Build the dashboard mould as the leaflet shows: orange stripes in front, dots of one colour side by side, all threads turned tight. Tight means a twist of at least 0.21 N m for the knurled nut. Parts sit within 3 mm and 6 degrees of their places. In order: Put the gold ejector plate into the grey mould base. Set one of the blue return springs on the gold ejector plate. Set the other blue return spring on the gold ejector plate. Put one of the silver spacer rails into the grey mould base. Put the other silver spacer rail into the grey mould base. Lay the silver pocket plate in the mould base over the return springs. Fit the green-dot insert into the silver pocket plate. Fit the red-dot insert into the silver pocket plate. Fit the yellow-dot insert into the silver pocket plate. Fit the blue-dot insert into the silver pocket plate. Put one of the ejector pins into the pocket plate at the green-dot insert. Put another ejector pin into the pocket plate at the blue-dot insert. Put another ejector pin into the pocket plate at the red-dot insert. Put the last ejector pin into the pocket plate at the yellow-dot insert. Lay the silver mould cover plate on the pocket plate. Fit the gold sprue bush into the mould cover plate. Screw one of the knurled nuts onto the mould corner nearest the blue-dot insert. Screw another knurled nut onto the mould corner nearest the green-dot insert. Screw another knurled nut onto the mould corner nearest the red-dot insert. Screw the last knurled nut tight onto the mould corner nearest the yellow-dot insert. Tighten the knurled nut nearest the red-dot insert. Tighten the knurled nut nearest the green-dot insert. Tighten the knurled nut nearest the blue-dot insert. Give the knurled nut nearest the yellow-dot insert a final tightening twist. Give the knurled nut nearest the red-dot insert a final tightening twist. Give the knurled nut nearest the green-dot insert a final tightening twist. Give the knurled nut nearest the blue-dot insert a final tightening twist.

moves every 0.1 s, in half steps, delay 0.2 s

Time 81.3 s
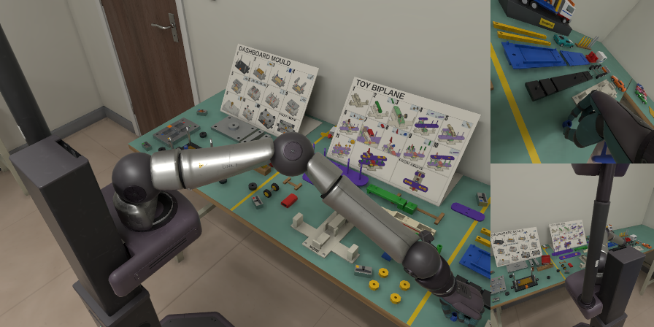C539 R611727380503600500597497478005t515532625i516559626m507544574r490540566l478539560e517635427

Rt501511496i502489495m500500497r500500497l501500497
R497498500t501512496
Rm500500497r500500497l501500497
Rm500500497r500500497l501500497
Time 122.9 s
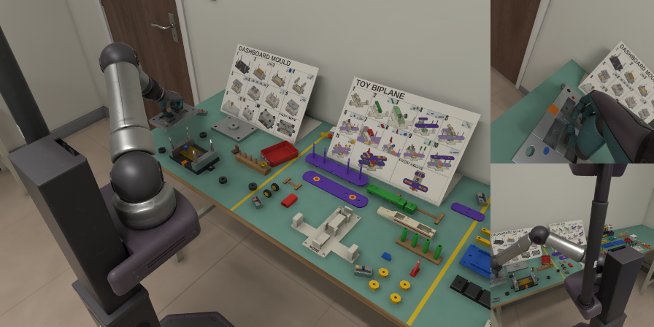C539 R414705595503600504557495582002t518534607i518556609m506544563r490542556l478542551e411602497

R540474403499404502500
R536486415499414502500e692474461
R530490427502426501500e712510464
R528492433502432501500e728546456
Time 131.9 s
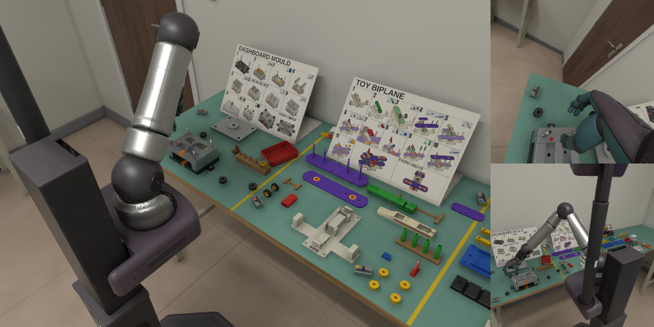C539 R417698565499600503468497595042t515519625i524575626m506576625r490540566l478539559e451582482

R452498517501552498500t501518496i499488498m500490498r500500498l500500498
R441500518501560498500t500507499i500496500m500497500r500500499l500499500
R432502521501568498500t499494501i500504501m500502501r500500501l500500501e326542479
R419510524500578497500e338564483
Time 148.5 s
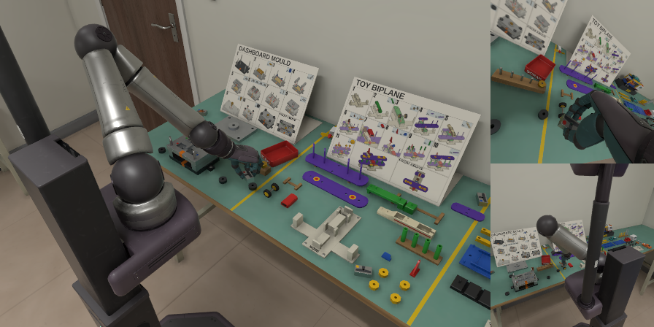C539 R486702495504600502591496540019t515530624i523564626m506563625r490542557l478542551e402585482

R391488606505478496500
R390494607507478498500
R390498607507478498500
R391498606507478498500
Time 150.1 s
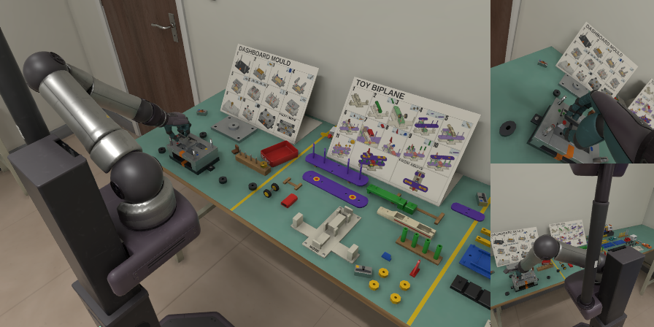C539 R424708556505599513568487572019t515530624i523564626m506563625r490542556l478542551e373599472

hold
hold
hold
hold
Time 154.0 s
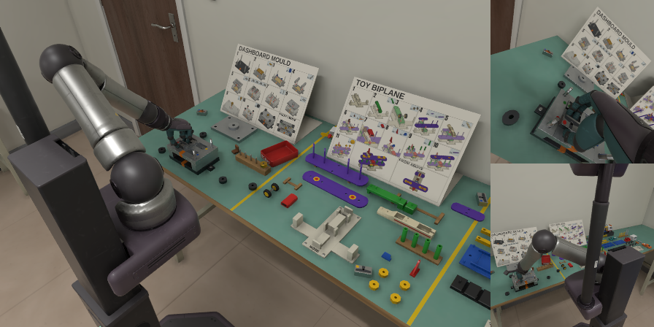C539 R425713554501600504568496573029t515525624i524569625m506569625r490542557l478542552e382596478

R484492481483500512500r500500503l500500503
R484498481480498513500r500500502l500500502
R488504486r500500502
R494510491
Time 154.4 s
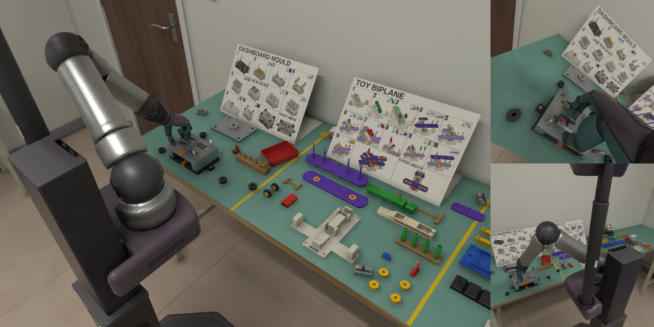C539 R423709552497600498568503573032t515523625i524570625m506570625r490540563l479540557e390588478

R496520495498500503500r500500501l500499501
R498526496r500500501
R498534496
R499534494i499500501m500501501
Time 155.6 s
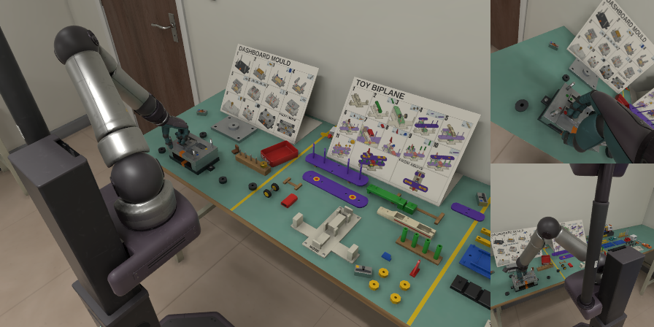C539 R421710550493599492567510573033t515524624i523571626m506572626r490540566l478539560e394586479

R498528493i501501500
Ri501503501
Rm501502502
Ri501505502m501503502
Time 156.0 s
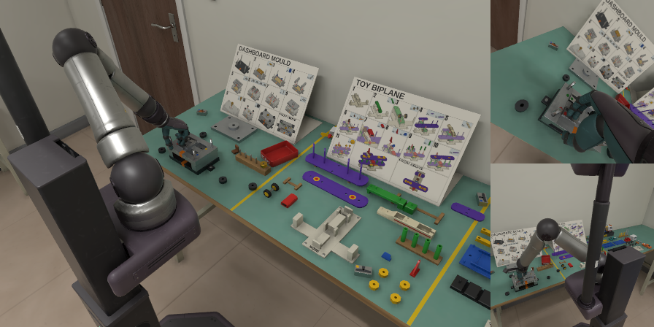C539 R421711550493600494567509573029t515524624i523567624m506568624r490540566l478539560e393588479

hold
Ri501506502m501504503
R494502491t500498500i502509502m501507503
R494464491i502510502m501508503
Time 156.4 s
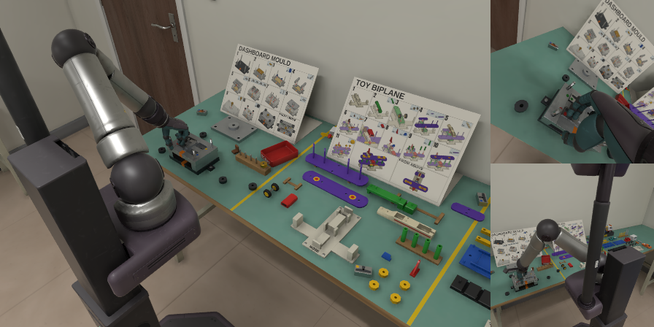C539 R421711550494600494568509573029t515524624i523567624m506568624r490540566l478539560e392588479

R509432482496506502500i502510502
R538412463499516502500i500502500m500502500
R569424434500530500500i499497499m499498498
R597450408501540498500i499495499m499497498e520450450
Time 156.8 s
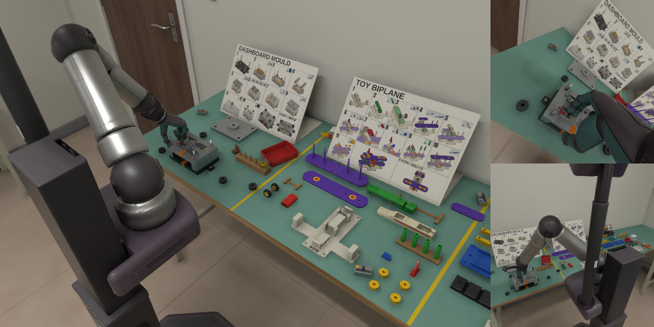C539 R421705548493599492568510572039t515522624i525577626m507575627r490540566l478539560e394584477

R614474391501550498500
R623488382502556497500
R626494379501562496500m500499500
R626498379501566496500
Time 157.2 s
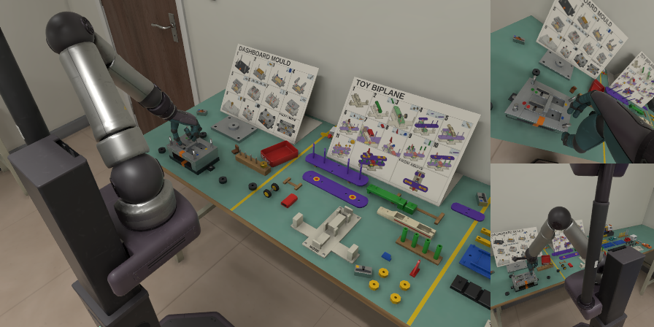C539 R437697534492600495583509554036t515522624i524572625m506573625r490540566l478539560e399575468

R627500378501568496500
R627500378501570496500
R627500378500570497500
R626500379498572496500
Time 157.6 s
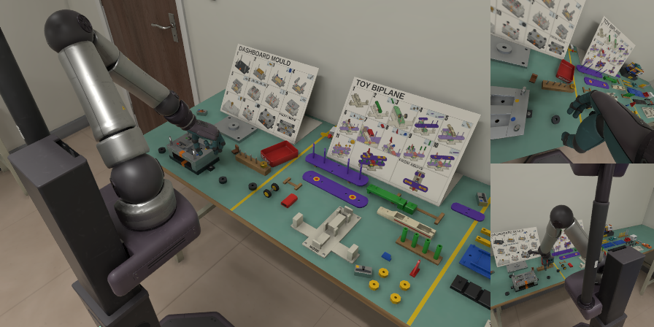C539 R458697514493600499598507519035t515522624i524572625m506572625r490540566l478539560e399573466

R627500378498574496500e553508540
R626500379499574494500e564512545
R626500379498576496500
R626498379496576495500
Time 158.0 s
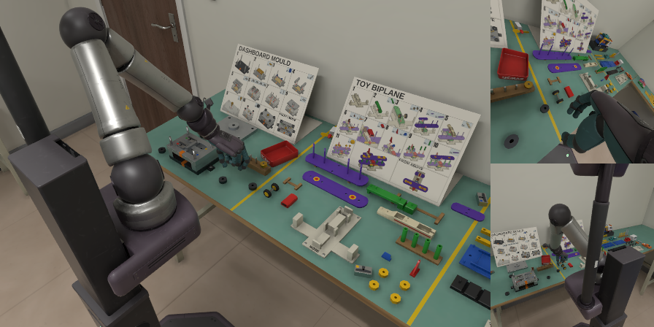C539 R479697494494600501597506478035t515522624i524572625m506572625r490540566l478539560e406574470

R627498380496576495500
R626500379496576495500
R626500379498574496500
R626500379497574498500
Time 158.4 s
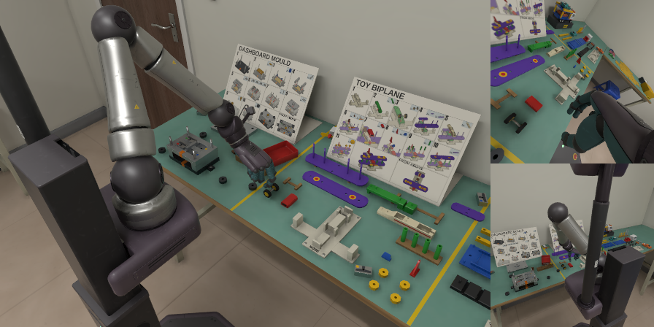C539 R501697474498600502578503438035t515522624i524572625m506572625r490540566l478539560e420576478

R626500379497572498500
R626500379497572498500
R626500379497570498500
R626500379496568499500e653558482
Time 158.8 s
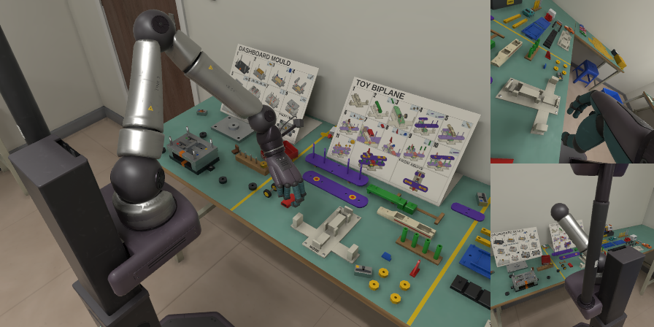C539 R522697455499600500545501411035t515522624i524572625m506572625r490540566l478539560e441582485

R626504379496564499500
R626512379496562499500
R619534384496558499500
R610562393497554500500
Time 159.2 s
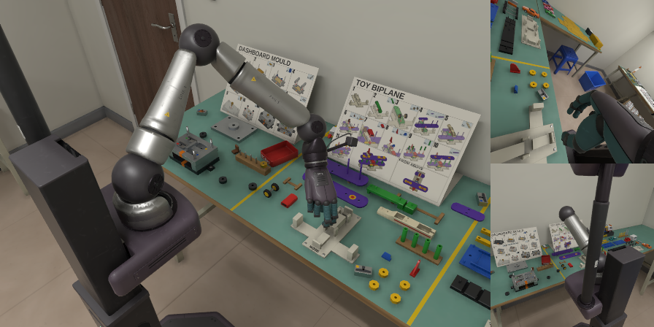C539 R543697435500600498507498400035t515522624i524572625m506572625r490540566l478539560e467592483

R588586413498544499500
R559598442498530499500
R530584470500516497500
R510552487
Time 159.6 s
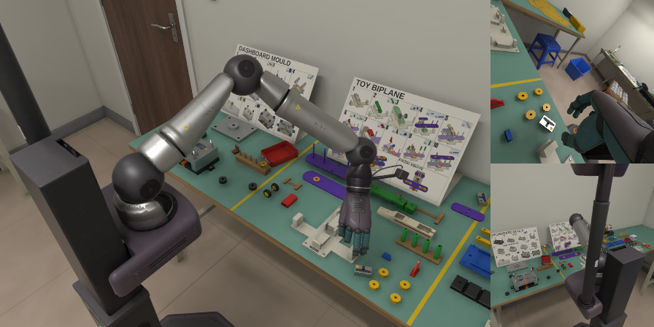C539 R561708418498600496477496403035t515522624i524572625m506572625r490540566l478539560e492609474

R501522496501502498500
hold
hold
hold
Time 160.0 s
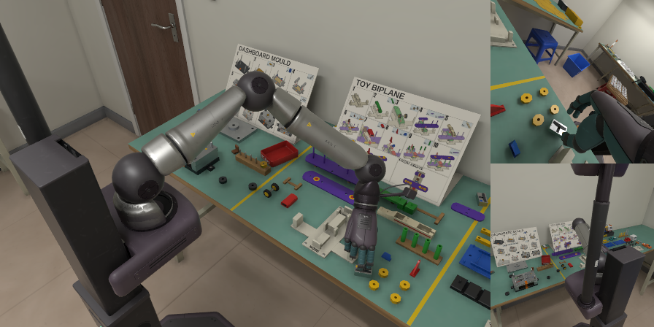C539 R564717415499600496472496404035t515522624i524572625m506572625r490540566l478539560e499619470

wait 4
R497498500
hold
hold
R501518498
R502538497
R502554497
R500552497t500505500i500495500m500495500
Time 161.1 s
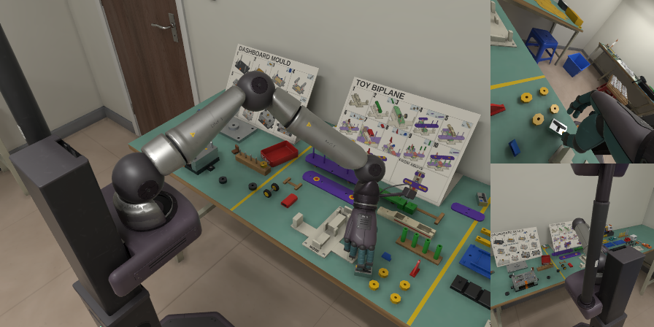C539 R564718415499600497472496404035t515522624i524572625m506572625r490540566l478539560e499621470

R498542499
R498528499t500505500i500495500m500495500
R498516499t500504500i500495500m500495500
Rt500504500i500495500m500495500
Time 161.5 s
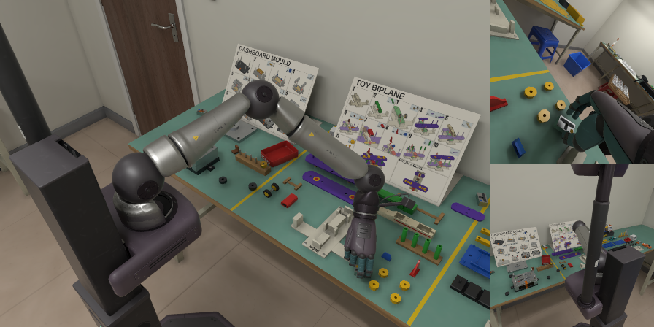C539 R564726415499600497472496404028t515525624i524568625m506568625r490540566l478539560e501625470

Rt500499500i500495500m500495500
Rt501505499i499498499m500498499
Rt502516495i498494498m500495497r500500498l501501498
Rt503527491i498490496m500491495r500500497
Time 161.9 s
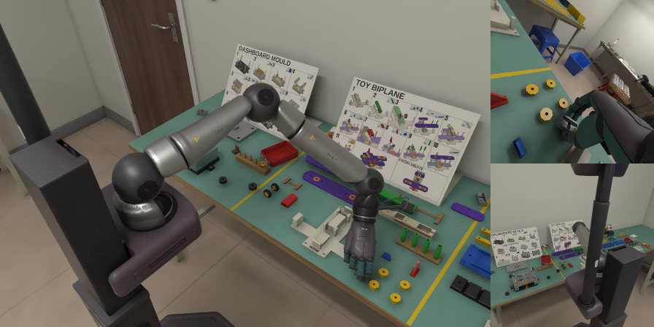C539 R564728415499600497472496404022t515527625i524563626m506564626r490540566l478539560e501627469

Rt503527490i498488496m499489495l501500497
Ri498487495m499488495r500500497l500500497
Rt502526491i498487496r500500497
Rr500500497l500500498
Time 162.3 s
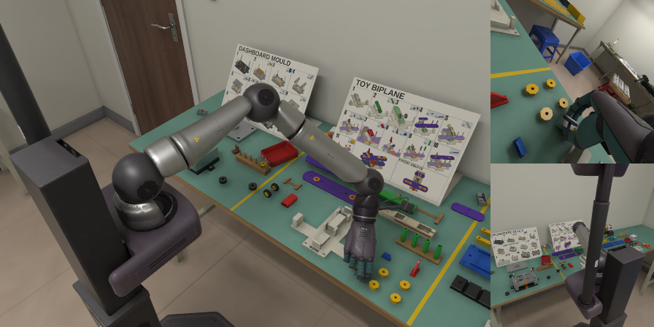C539 R564728415499600497472496404019t515530624i523563625m506563625r490540563l479539557e501627470

Ri499487496r500500497l501501498
hold
R498482499r500501497l500501498
R498452499
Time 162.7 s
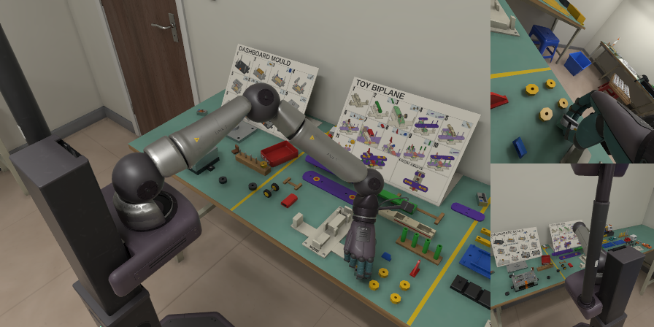C539 R564728415499600497472496404019t515530624i523563625m506563625r491540560l479540554e501627470

R497412500500498500500
R495374504500496500500r499501499l500501499
R489354512500486500500
R478348523499474502500
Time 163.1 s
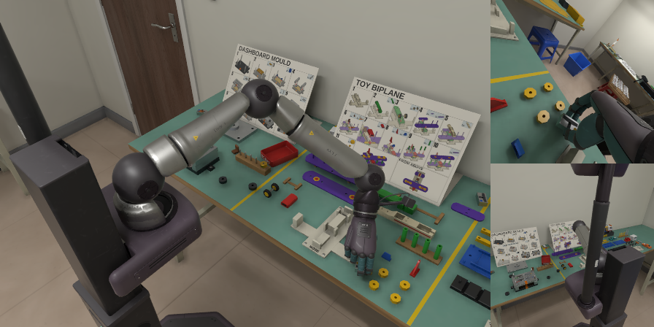C539 R564722415499600496473496404019t515530624i524563625m506563625r491541557l479541552e500622470

R460372543499462502500r500501499l500500499
R440414567497456500500
R417456590497452500500
R404482608497448500500
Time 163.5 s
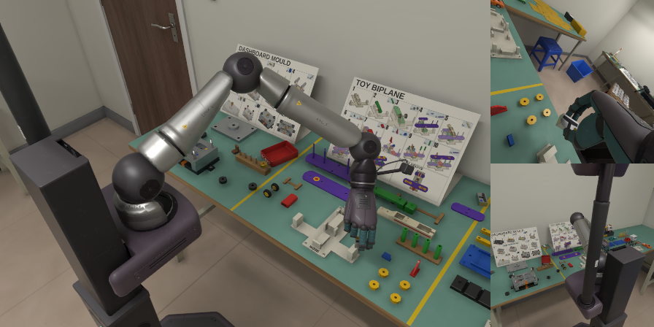C539 R561698418499600496485496401019t515530624i524563625m506563625r490542556l478542551e490605473

R395494616496442502500
R393498620496438502500
R391500618496436502500
R394498615499436502500
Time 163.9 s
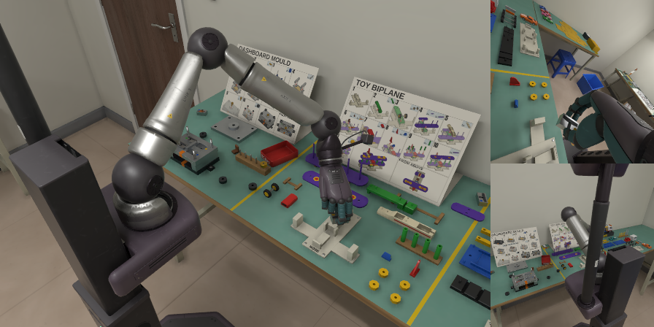C539 R547692435500600494515494401019t515530624i524563625m506563625r490543556l478542551e469593483

R394498615499436502500
R395498616499434502500e366464495
R394500618497432500500e370470487
R394500618497430500500e373476480
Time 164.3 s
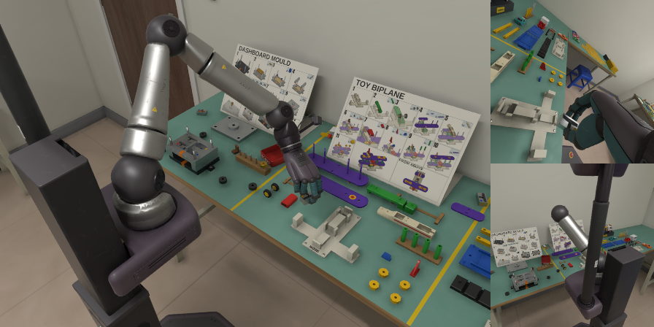C539 R529692455502600493550493414019t515530624i524563625m506563625r490543556l478542551e444586487

R391498618498428499500e378480473
R391498618498428499500e384486468
R392498617498428499500e392488464
R396498615498430499500e403494462
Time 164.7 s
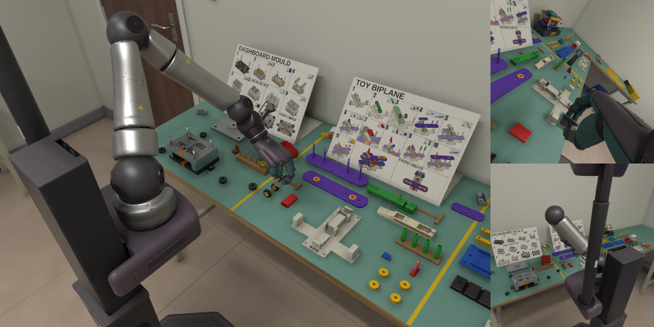C539 R511693476505600492580491440019t515530624i524563625m506563625r490543556l478542551e422582484

R396498615498432499500e413496462
R395498616498432499500e422500461
R392498617498432499500e429502464
R392498617500432497500e437504468
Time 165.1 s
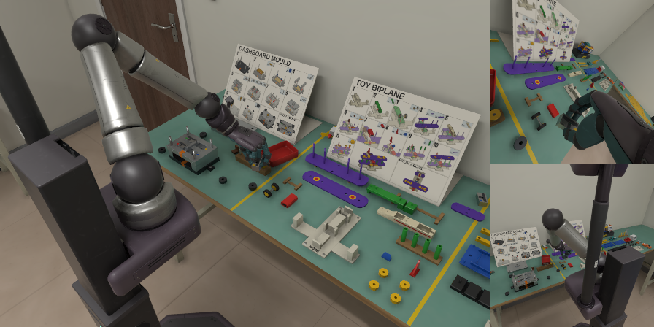C539 R494692496509599494597490477019t515530624i524563625m506563625r490543556l478542551e405580478

R394498615501434498500e448506473
R396500615501436498500e457508478
R396498615501438498500e465510484
R396498615501440498500e473510490
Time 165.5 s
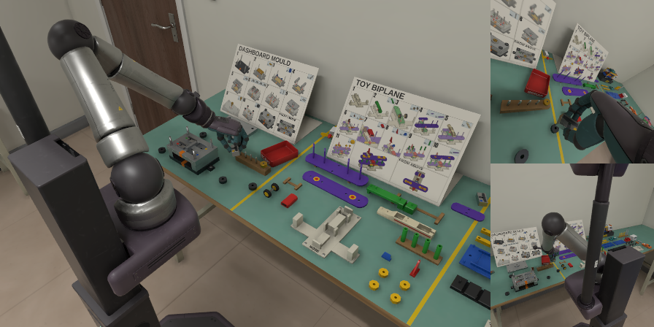C539 R476692516512599497598488517019t515530624i524563625m506563625r490543556l478542551e394581473

R394498615501442498500e478512496
R394502615501444498500e485514504
R406522602501450498500e481530518
R428554579501456498500e469558534
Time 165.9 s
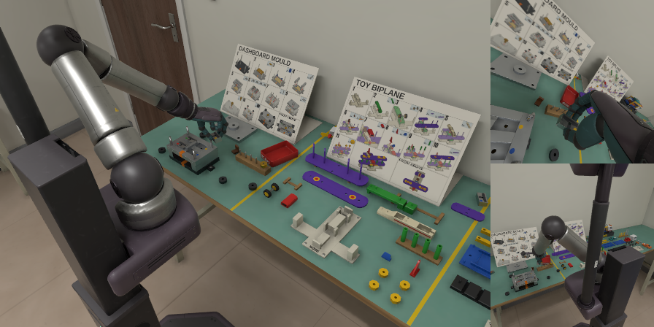C539 R458692536513599502586487550019t515530624i524563625m506563625r490543556l478542551e389582471

R456582549501468498500e456582545
R478596523
R494582505
R501550498
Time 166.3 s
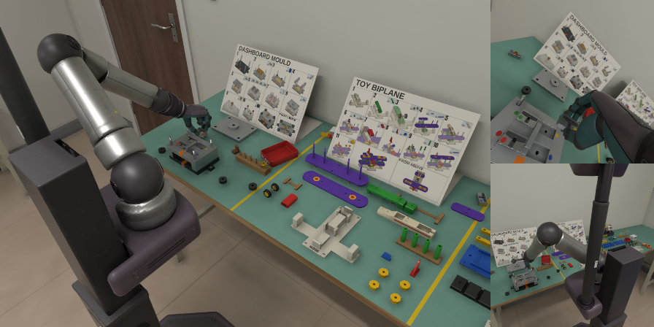C539 R445700551514599505570486570019t515530624i524563625m506563625r490543556l478542551e384590475

R502520497502500501500
hold
R501498496
hold
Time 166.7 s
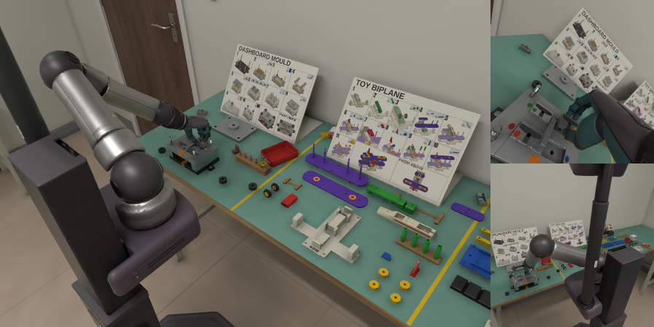C539 R444711552514599506567486573019t515530624i524563625m506563625r490543556l478542551e379601480

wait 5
R501498496
hold
hold
hold
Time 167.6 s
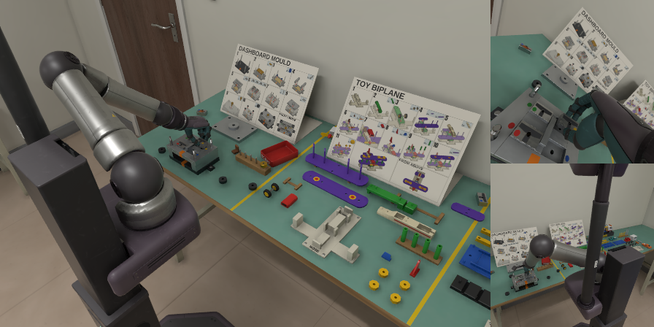C539 R444711552513599506567486573019t515530624i524563625m506563625r490543556l478542551e379601480

hold
R500500497502498501500
R495504496
R494506498503498502500
R490504500502500501500
R493502500502502501500
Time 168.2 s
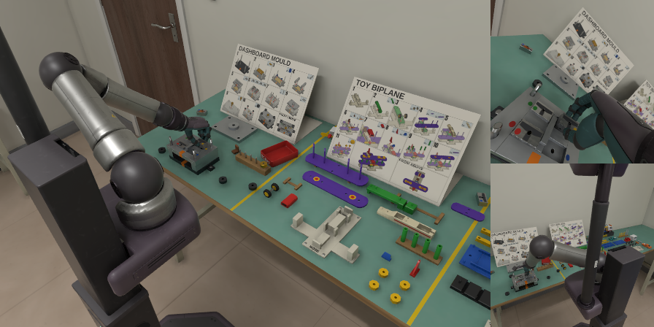C539 R444711552513599507567486573019t515530624i524563625m506563625r490543556l478542551e379602480

R491502498500504500500
R494504495502508501500
R495504494502508504500
R498502493503508510500
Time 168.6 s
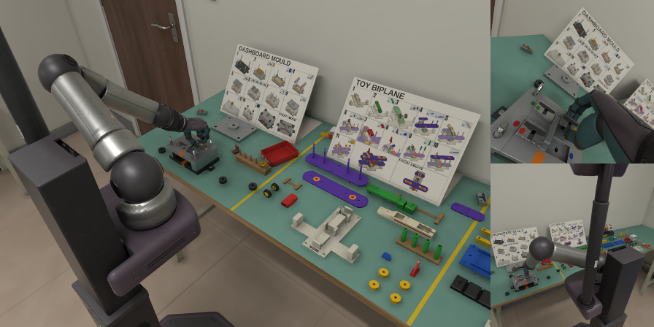C539 R442712552512599507568486572019t514530624i524563625m506563625r490543556l478542551e378603480

R500502493500506513500
R504504495495500516500
R506502499491494516500
R507502500490490513500
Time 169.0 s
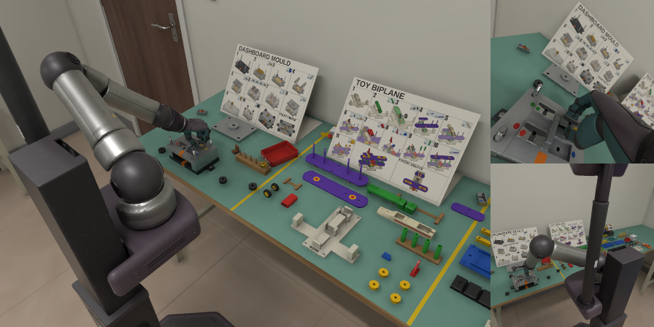C539 R442713552508599508572489569018t514531624i524563625m506564625r490543556l478542551e379601480

R507502500494490508500
hold
hold
hold
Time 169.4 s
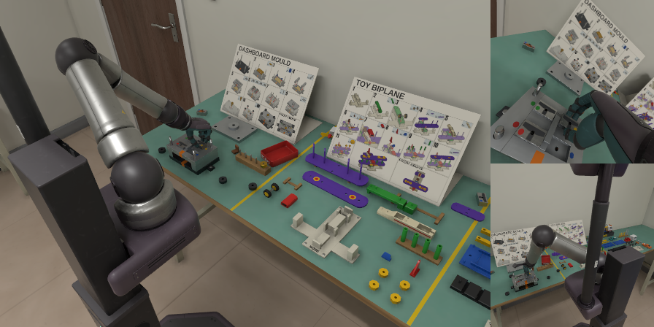C539 R443713552501600504568496573019t515530624i524563625m506563625r490543556l478542551e391594484

R502508497t503529488i498484494m499486494
R502516497t504535484i497481493m499483493
R502520497t504536483i497481492
R501524496
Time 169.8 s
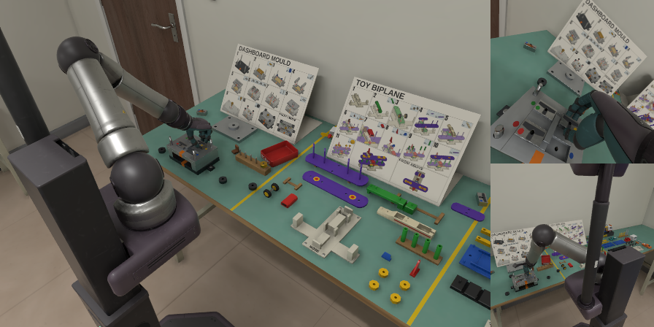C539 R443713552501600504568497573018t515530624i524563625m506563624r490543556l478542551e391594484

R501524496
R501522496t504529489i497486496m500487495
R501514496t501510498i499495499m500495499
R501506496t500499500i500501500m500501500
